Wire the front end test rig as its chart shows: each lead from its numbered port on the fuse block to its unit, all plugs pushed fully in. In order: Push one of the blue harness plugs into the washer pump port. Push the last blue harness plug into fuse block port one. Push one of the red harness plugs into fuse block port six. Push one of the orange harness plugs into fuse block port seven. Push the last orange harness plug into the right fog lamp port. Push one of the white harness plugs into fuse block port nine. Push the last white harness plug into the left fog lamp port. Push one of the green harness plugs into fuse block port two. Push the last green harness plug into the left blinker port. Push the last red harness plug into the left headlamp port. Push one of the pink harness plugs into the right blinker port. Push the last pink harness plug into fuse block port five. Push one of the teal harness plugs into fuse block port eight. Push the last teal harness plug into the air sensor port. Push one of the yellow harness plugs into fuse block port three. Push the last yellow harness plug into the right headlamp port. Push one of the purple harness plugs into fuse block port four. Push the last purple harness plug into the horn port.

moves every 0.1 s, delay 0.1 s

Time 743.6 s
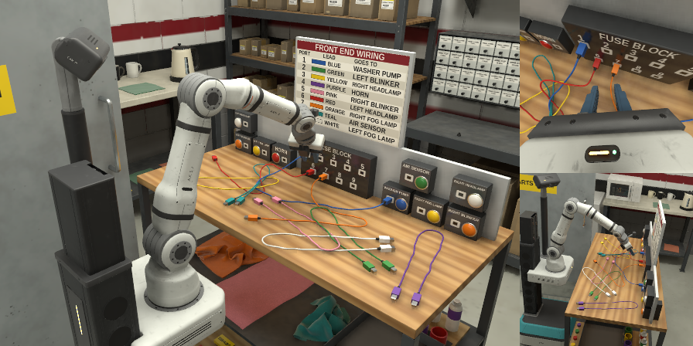C524 R542656618521581555594499465029e463575533

R487500485501480499500
R487500485501480500500
R486500485500481500500
R486500485500481500500
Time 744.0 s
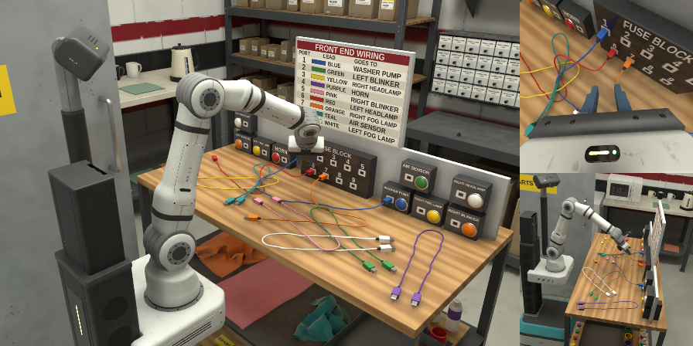C524 R537656612504580560600499494029e463575530

R486500485501480500500
R487501484501480500500
R486501484501481500500
R486500484501481500500
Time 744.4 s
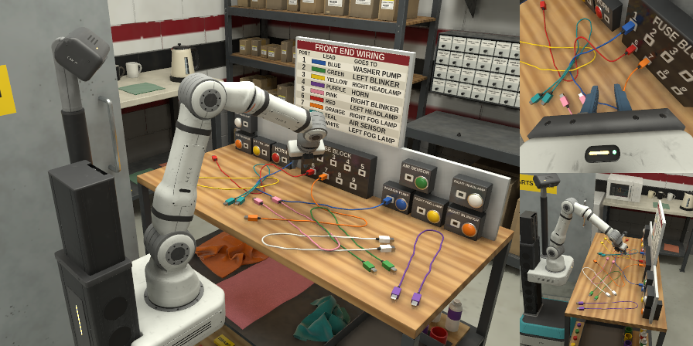C524 R531656605488579560598499522029e464575528

R486500484501481501500
R486500484500480501500
R486500484500480500500
R487500483501481500500
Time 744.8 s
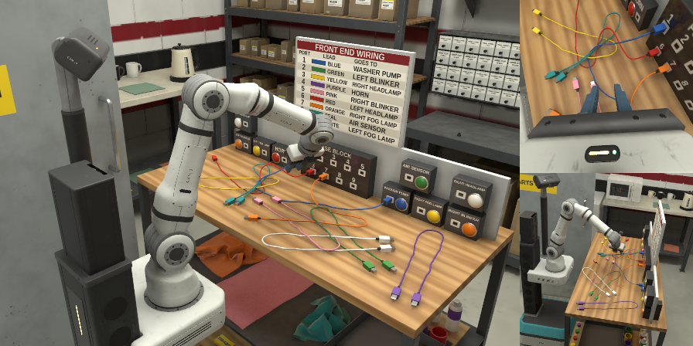C524 R525656598470578555587499549029e466575527

R487500482501481501500
R486500483501480501500
R486500483500480501500
R487501482500481501500
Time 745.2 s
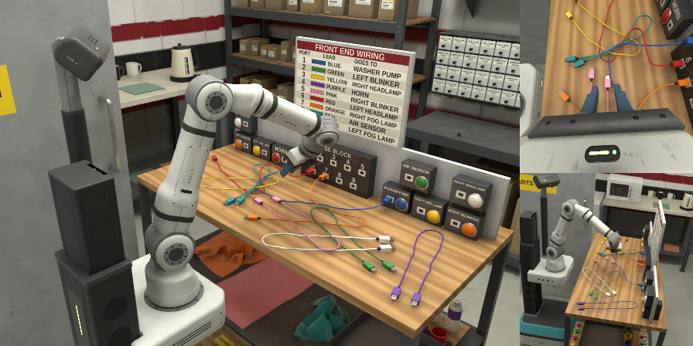C524 R519656591455577545570498572029e468576527

R487500482500481501500
R487500482500481501500
R487500482500480501500
R487500482501480501500
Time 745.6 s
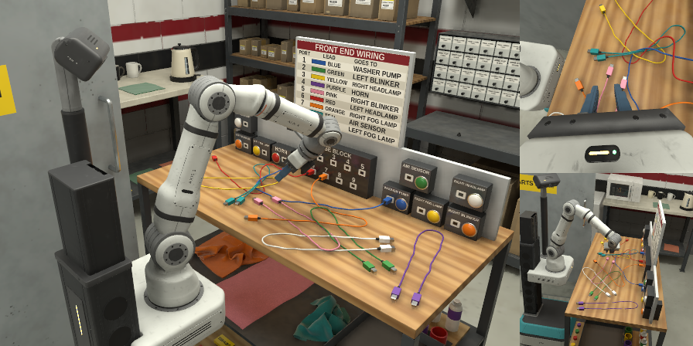C524 R514656583444577531547499588029e469576528

R487501482500481501519
R487501482500481501500
R487507482500480501500
R485517482500481501500
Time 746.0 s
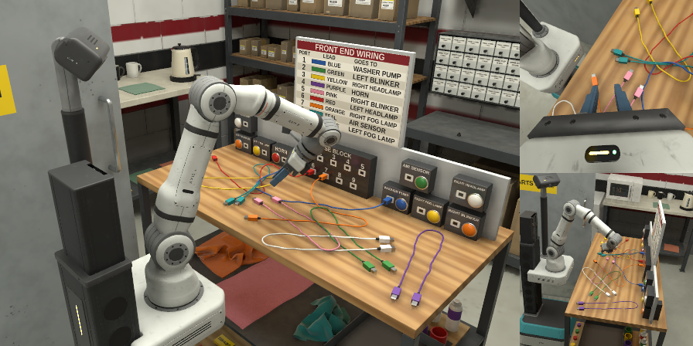C524 R509656575436576514520498598034e470577529

R484528484499484501500
R486536489499489501500
R489536495500494500500
R493528498500497500500
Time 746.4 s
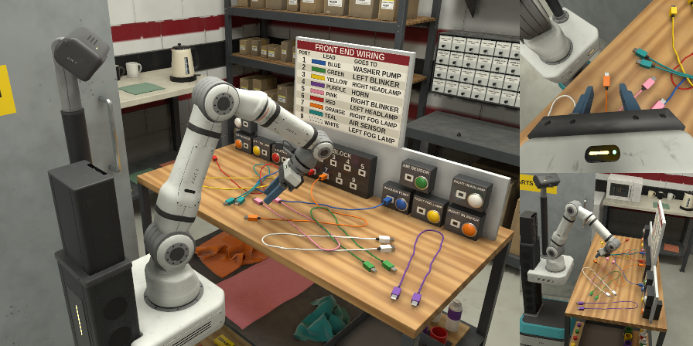C524 R503669570433574500500499600048e472578531

R496517499
R499507500
hold
hold
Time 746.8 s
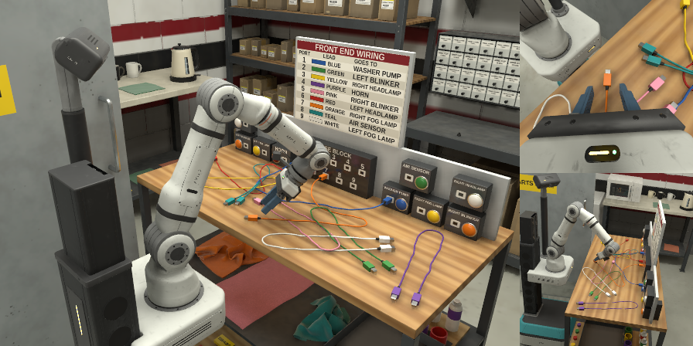C524 R501675569433574499498499600048e474579533

hold
R497502500500502497478
R493504500500504495500
R490506500500506492500
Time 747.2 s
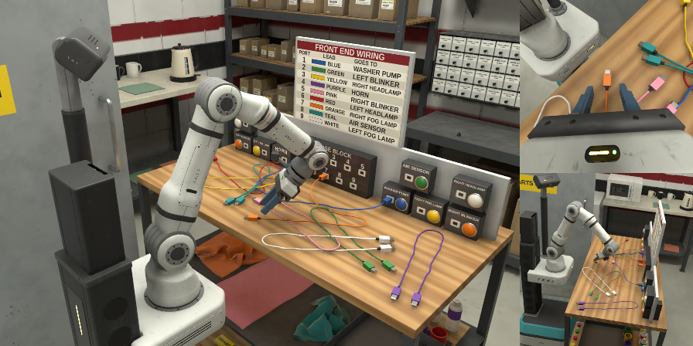C524 R500676569435576501500499600048e473578533

R489509501500507491500
R487511501500506492500
R487513501499504494500
R490513501
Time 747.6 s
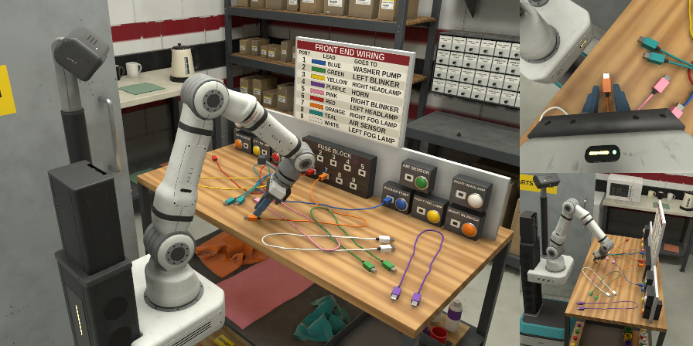C524 R495680570445583506508499600026e465575529

R493511501500501499500
R496506500
hold
hold
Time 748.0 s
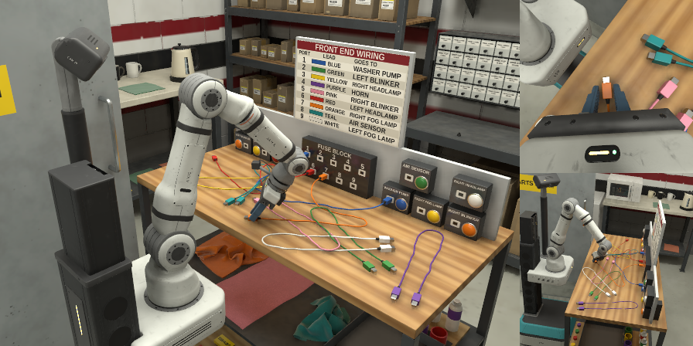C524 R492684570446584506510499600026e464575529

R500500500500500500474
hold
R500500500
hold
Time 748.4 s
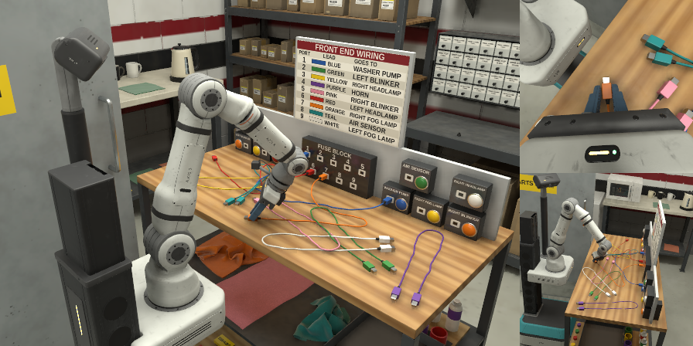C524 R492684570446584506510499600018e464575529

hold
hold
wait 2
R503489500
R506477499
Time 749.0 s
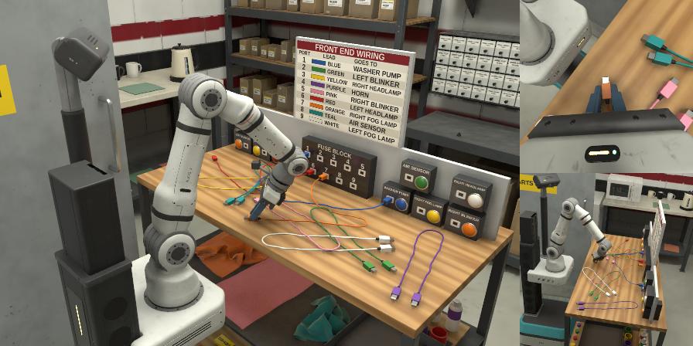C524 R493683570446584506510499600017e464575529

R513465498500503500500
R520459497500507500500
R527466497500513500500
R531478497500517501500
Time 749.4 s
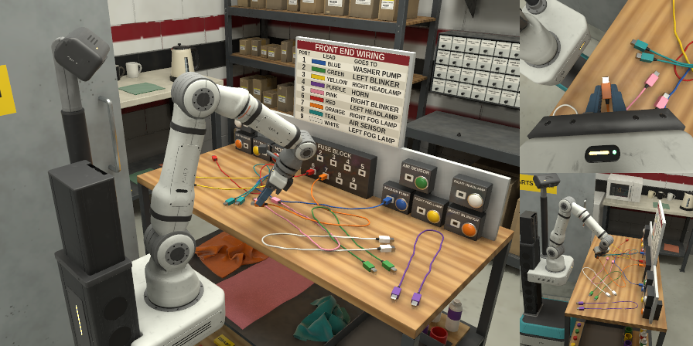C524 R499668569447584510517499599017e460573525

R533490497500518501500
R533497497500519500500
R532500497500519500500
R532500497500519500500
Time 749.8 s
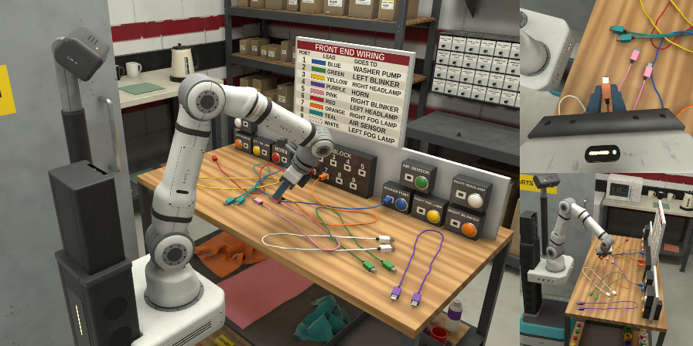C524 R513664568451584524543499590017e464574524

R533500496500519500500
R533500496500519500500
R533500496500519500500
R533500497500518500500
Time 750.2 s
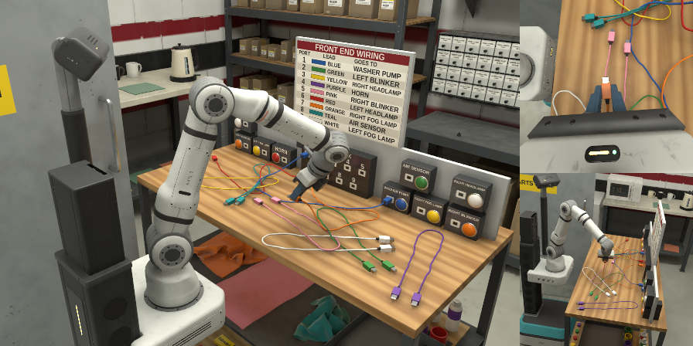C524 R527664567459584537566500575017e470576523

R532499497501518500500
R533500496500519499500
R533500496500519499500
R533499496500519500500
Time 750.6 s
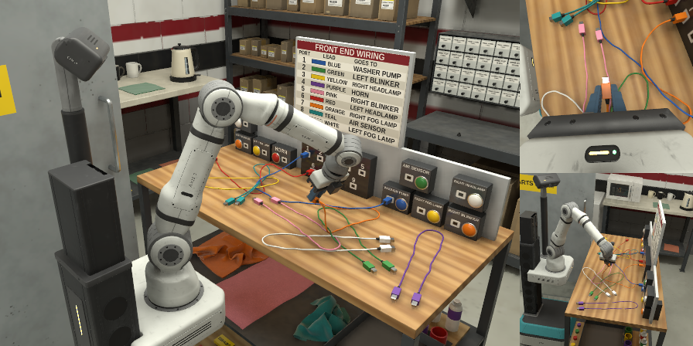C524 R541665565471584546584499554017e475577521

R533500496500519500500
R533500495500519500500
R533500495501519500500
R533500495501519500500
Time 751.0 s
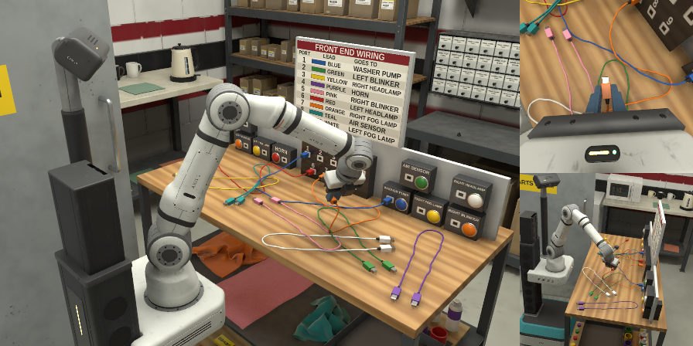C524 R555664564484583553596500529017e480579520

R533500495500519500500
R533499495500518499500
R534500495500518499500
R534500494500519500500
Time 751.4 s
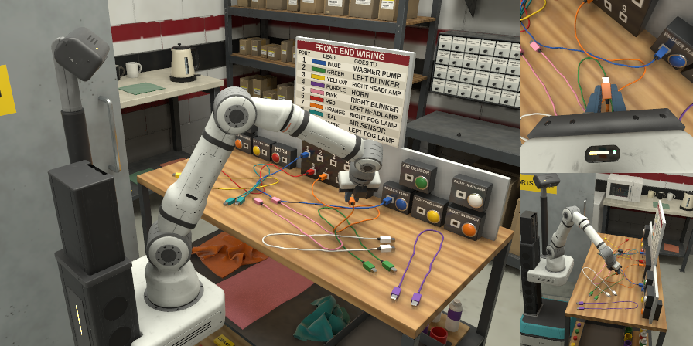C524 R569664562500583556600499502017e484581519

R533500494500519500500
R533499494500519500500
R533499494500519500500
R533500494500519500500
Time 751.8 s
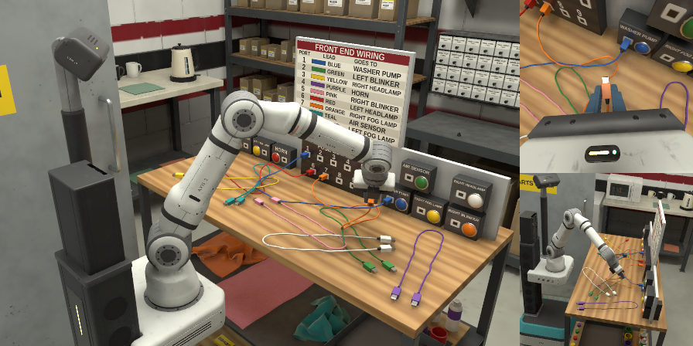C524 R584664560514583554597500474017e488584519

R533500494500519499500
R533500494500519499500
R534502495500518500500
R535505497500517500500
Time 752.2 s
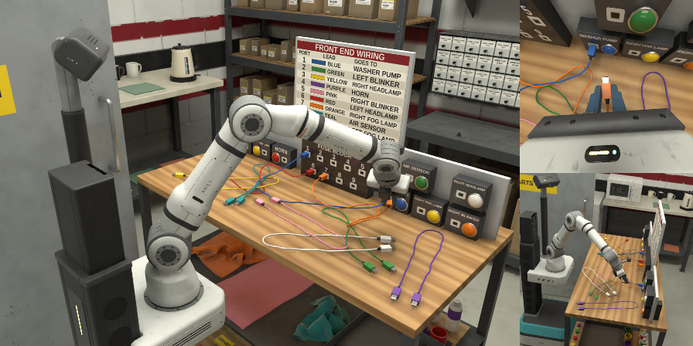C524 R598664557529583548586500448017e493586520

R535512502500516500500
R534518507500513500500
R530522511500509499500
R524524513500505499500
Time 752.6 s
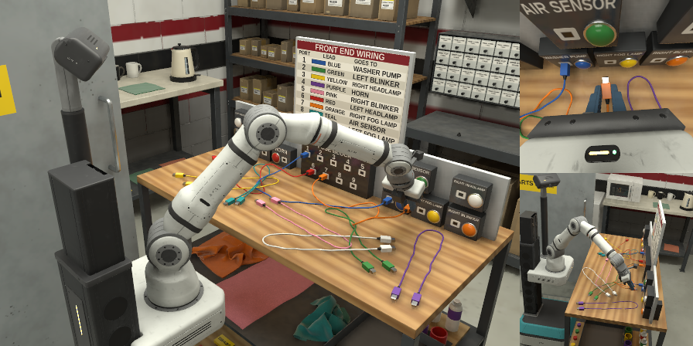C524 R613670559537583541573501432017e502593522

R516519512
R510514509500501500500
R505507504
hold
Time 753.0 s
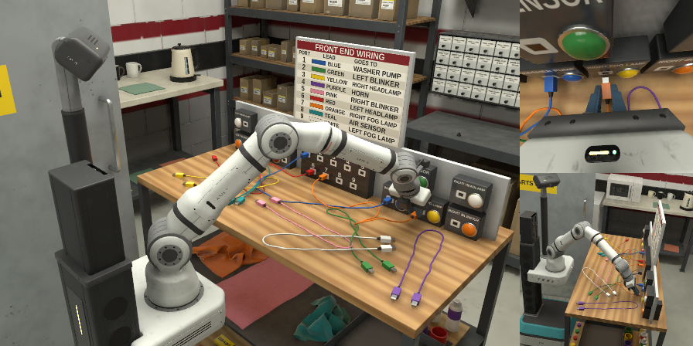C524 R619678564539583539571500429017e509600526

hold
hold
R500500501
R501499502
R503498503
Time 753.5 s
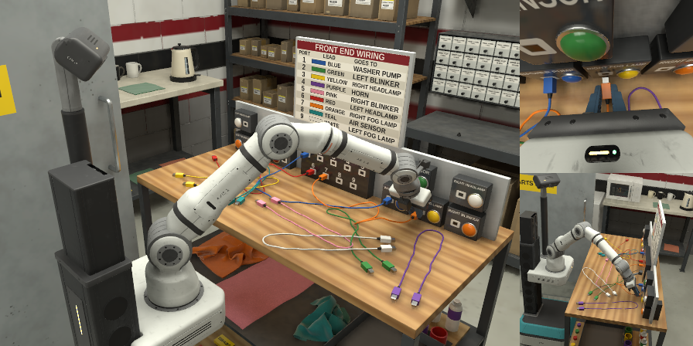C524 R619678564539583539571500429017e509600526

R504497504
R504498504
R504499504
R504501506
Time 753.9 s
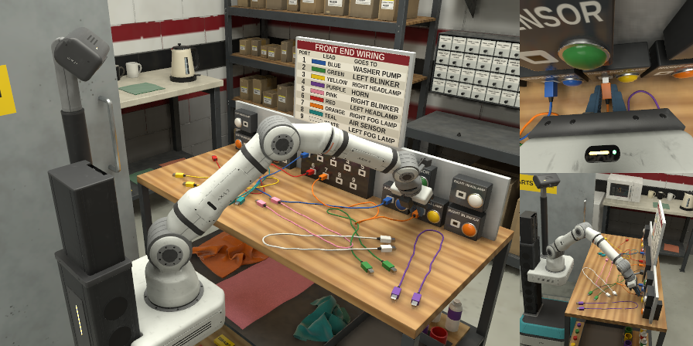C524 R621677565539583539570500429017e510601527

R505500506
R505500507
R506500507
R507501508
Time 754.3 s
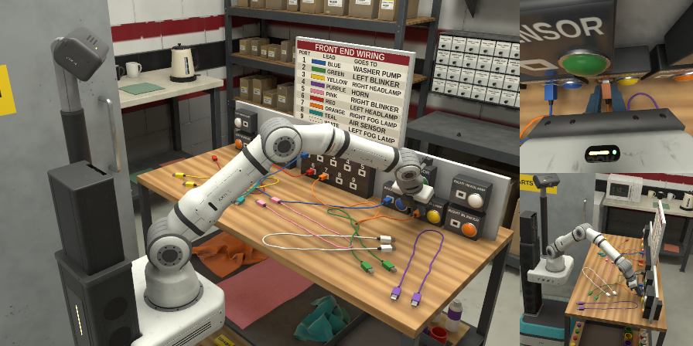C524 R622677566538584538571500429017e512603527

R508501509
R499501500500500500500
hold
hold
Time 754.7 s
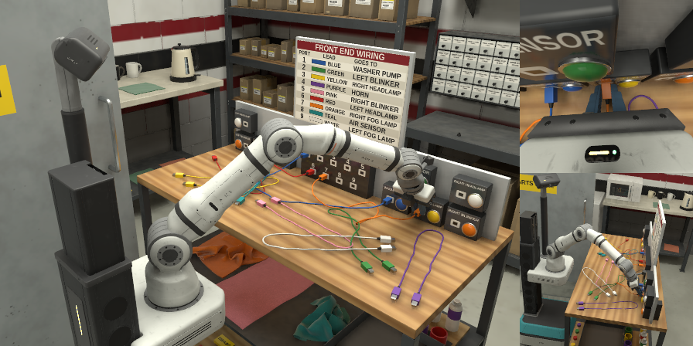C524 R623677567539584538570500429017e512604528

hold
hold
hold
R498501500501499500500
R498501499
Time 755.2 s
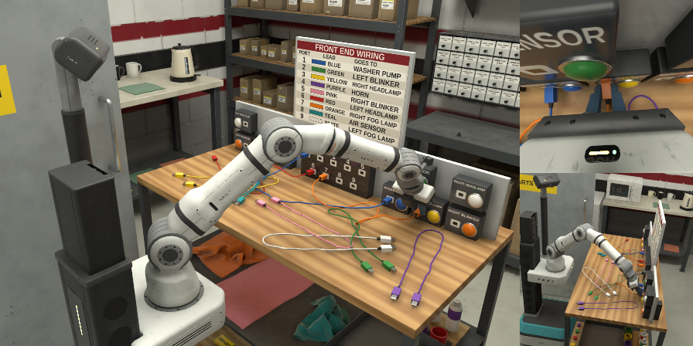C524 R623677567539584539570500429017e512603528

hold
R497500499
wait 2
R498500500
R500500502
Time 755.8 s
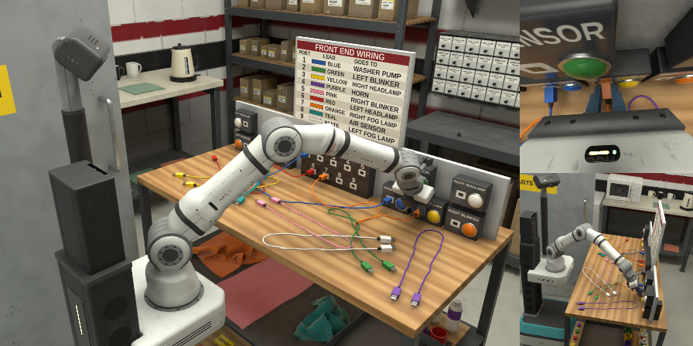C524 R622677567540583539571500429017e512603527

R502500503
R503500505
hold
hold
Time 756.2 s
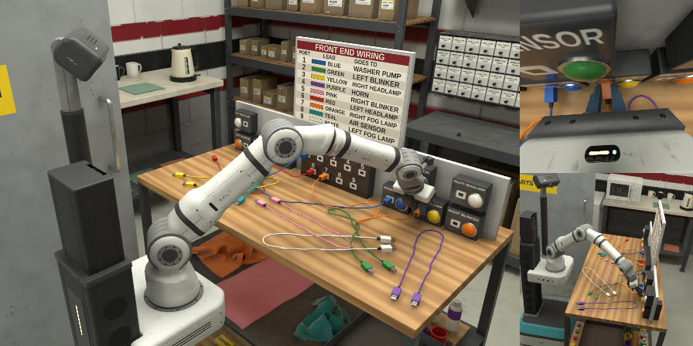C524 R623677567538584539571500429017e512604528

hold
R501501501500500500500
hold
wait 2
R500500500
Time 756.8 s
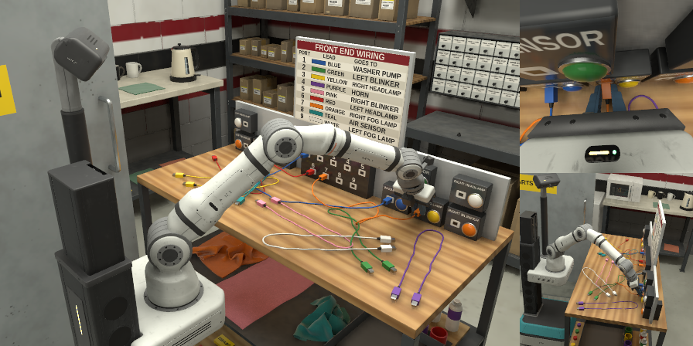C524 R623677567538584538570500429017e512604528

hold
hold
hold
R500500500500500500512
hold
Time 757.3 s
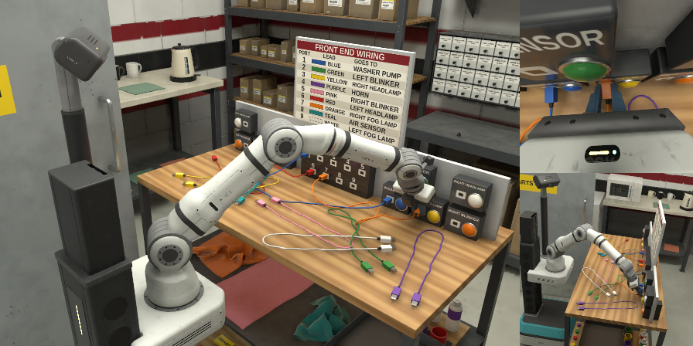C524 R623677567538584538570500429017e512604528

hold
hold
R500498499
R496492497501500499500
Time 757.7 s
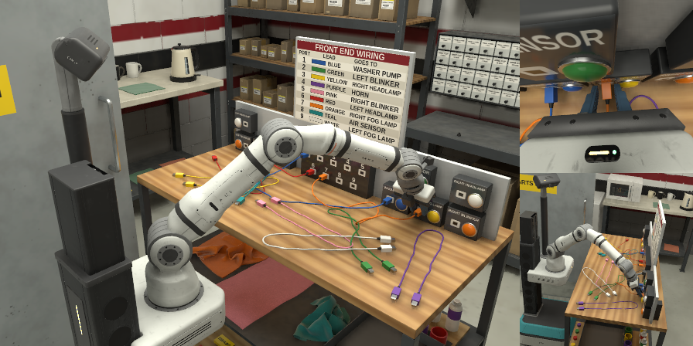C524 R623677567538584538570500429029e512604528

R490484493501501498500
R480478484501507499500
R472477478500512500500
R469484478500516500500
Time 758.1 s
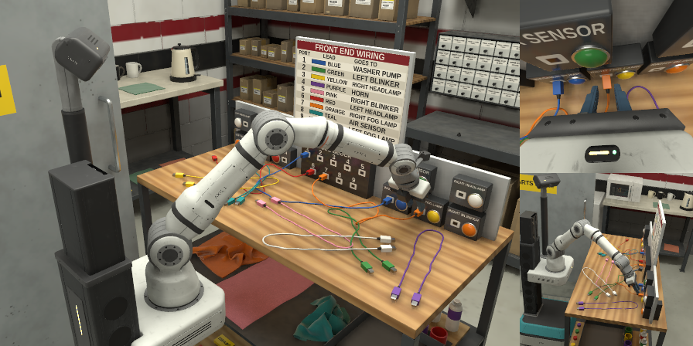C524 R617670562542583537566500425029e507598526

R472493482499518501500
R474499485499519501500
R475500485499519501500
R475499484500519501500
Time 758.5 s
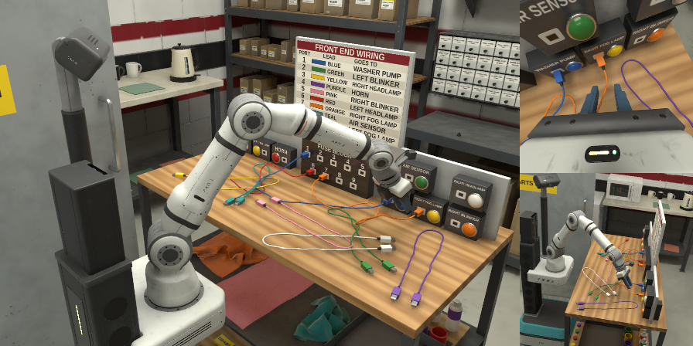C524 R605667554550583524544500410029e492586524

R475500485500519501519
R475500485500519500500
R475500485499519500500
R475501484499519501500
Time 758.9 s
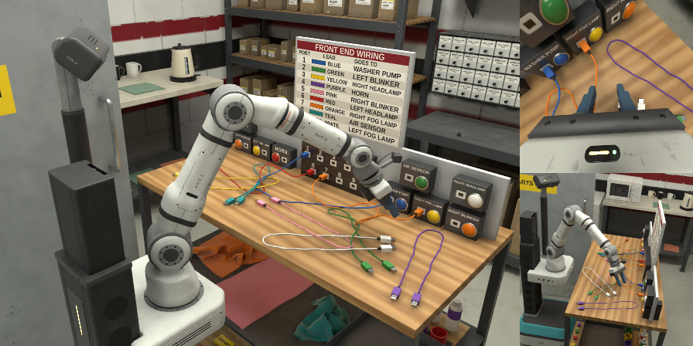C524 R594667547554583510517500402043e482580523

R476503485500519501500
R480507486500518501500
R485512487500515501500
R494516491500510500500
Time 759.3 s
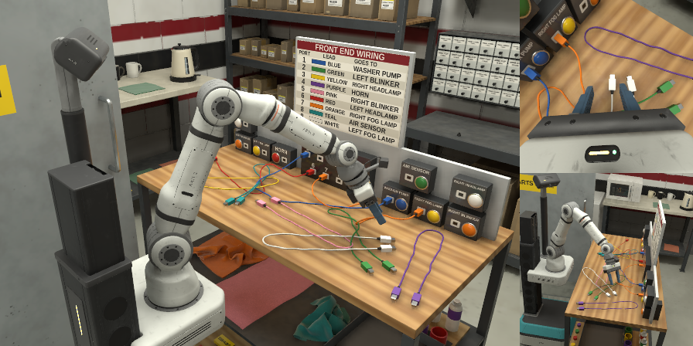C524 R585669541554584495491500400048e475577523

R501515495500505500500
R502510498
hold
hold
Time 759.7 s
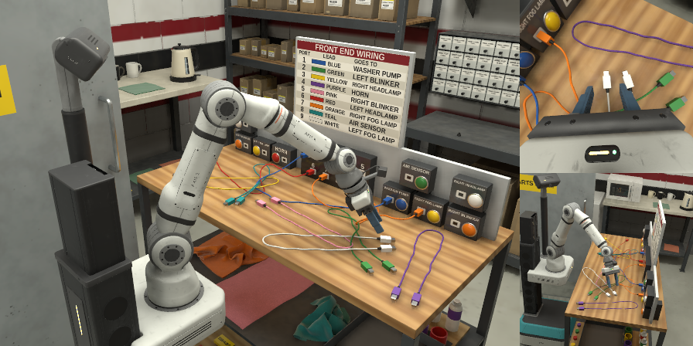C524 R585674539554584491485500401048e476578524

hold
R504507499500500500478
R507513497
R510517497
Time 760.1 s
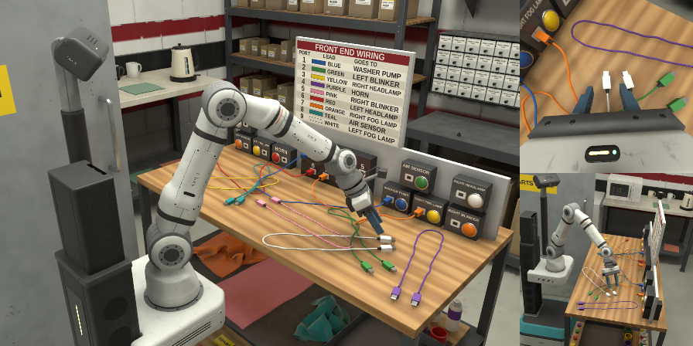C524 R586676539554584491485500401044e477579524

R510517498500499500500
R509514498
R507510498
R503504499
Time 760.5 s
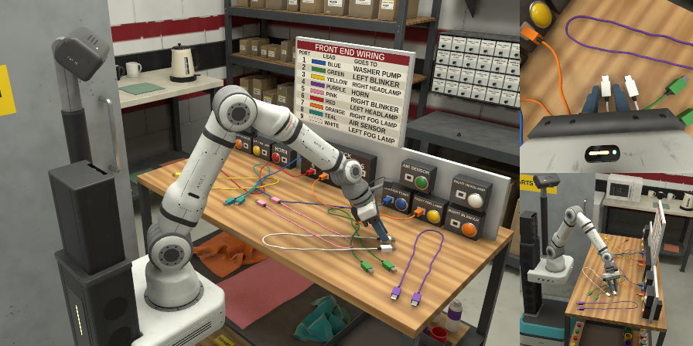C524 R590683538554584492486500401026e483581525

hold
R500500500
R500500500500500500474
hold
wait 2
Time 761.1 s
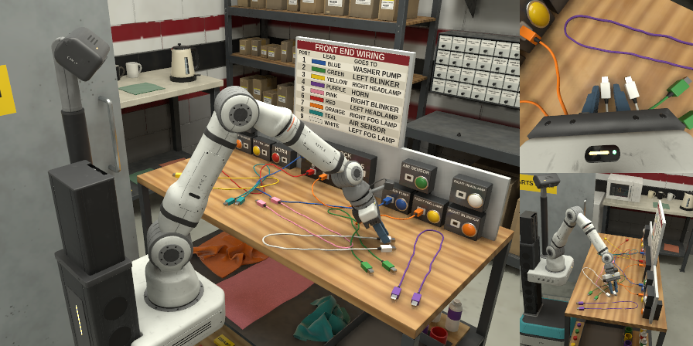C524 R590683538554584492486500401023e485582525

hold
hold
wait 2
R498490501
R495478503
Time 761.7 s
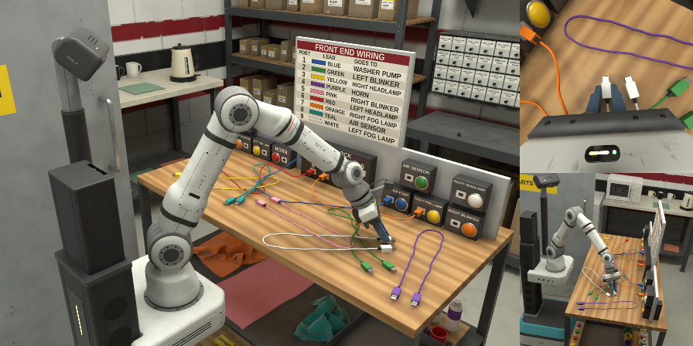C524 R590683538554584492486500401017e485582525

R491465507500497500500
R489459514500494500500
R486463525500490500500
R484474536500485500500
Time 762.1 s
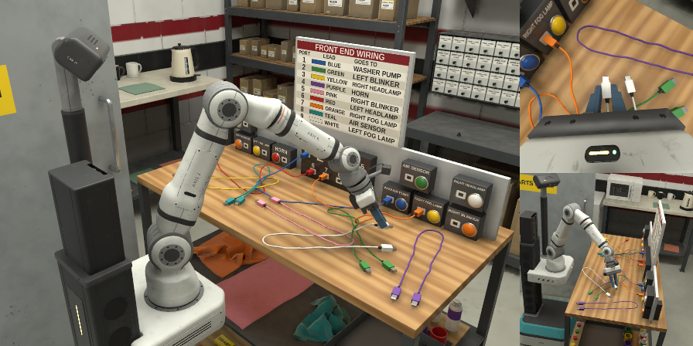C524 R587671541554584494490500401017e476578524

R484487541500482500500
R485495542501482500500
R486499542501482500500
R486500542500481500500
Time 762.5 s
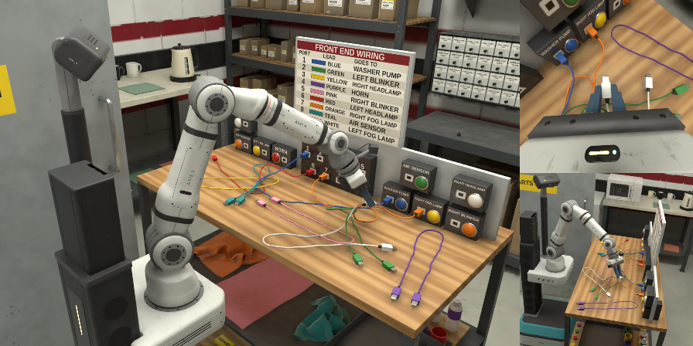C524 R580664557554584507513499401017e469576525

R486500542500481500500
R486500542501482500500
R485500542501482500500
R485501542501482500500
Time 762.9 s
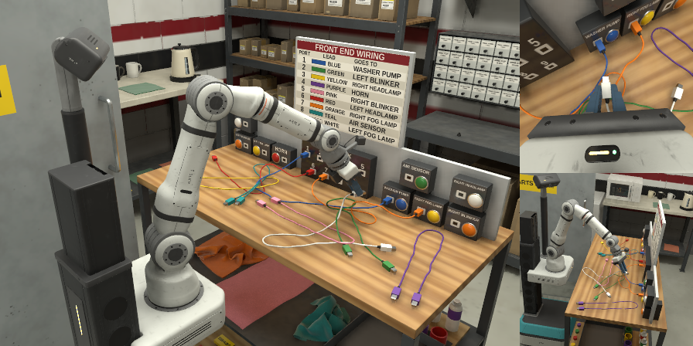C524 R574664575551584521539499408017e468576527

R487503542501482500500
R491507542500483500500
R497514540500486500500
R503520536501489500500
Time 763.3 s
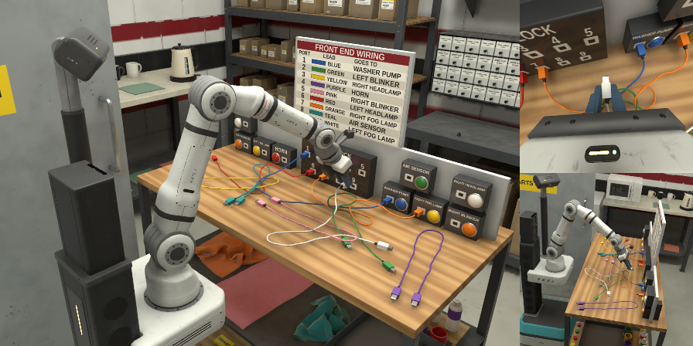C524 R569665592544584533562499421017e470577531

R509523529501493500500
R511523523500496500500
R510519516
R508514510
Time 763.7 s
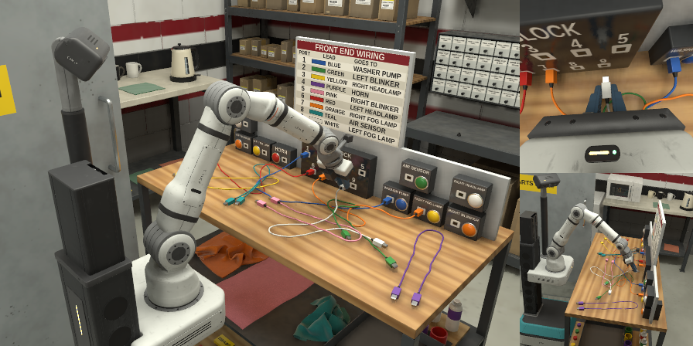C524 R571674606539584538570500429017e479582539

R505507504
hold
hold
hold
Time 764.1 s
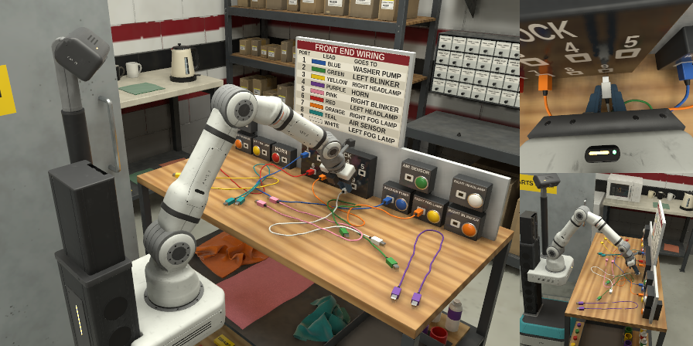C524 R574678608539584539571500429017e482585542

hold
hold
R501499501
R503498503
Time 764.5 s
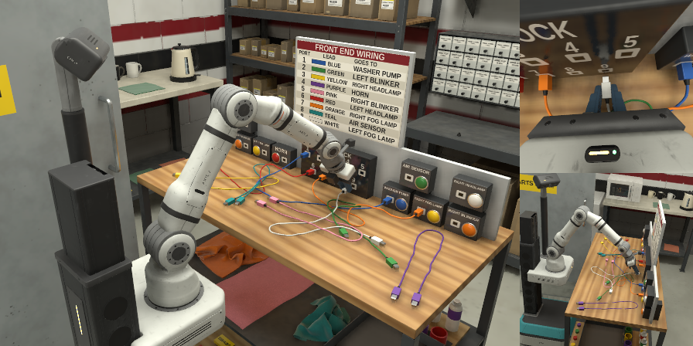C524 R574678608539584539571500429017e482585542

R505498503
R505498503
R504499503
R504499504
